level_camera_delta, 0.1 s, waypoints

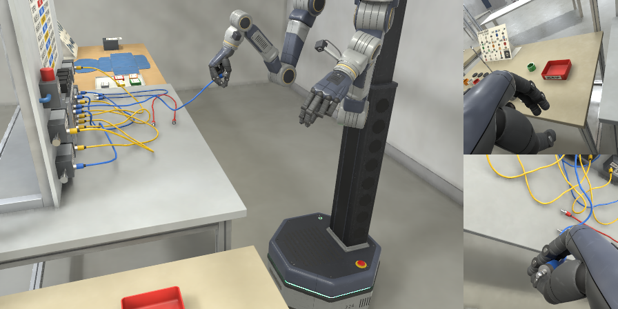R -27 454 1497, 23 97 -8, -97 23 -4, 0, tips 15 42 122, 24 48 124, 7 49 124, -10 43 56, -22 42 51. L 203 390 979, -33 94 -2, 55 21 81, 27, tips 15 -26 124, 23 -68 125, 6 -68 126, -10 -41 66, -22 -39 60. Base. Camera 1492, 0 45 89, 100 -1 0

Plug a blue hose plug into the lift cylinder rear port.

R500480504491513502500t501508497i498494498m499496498r500500500l500500499 L500500500
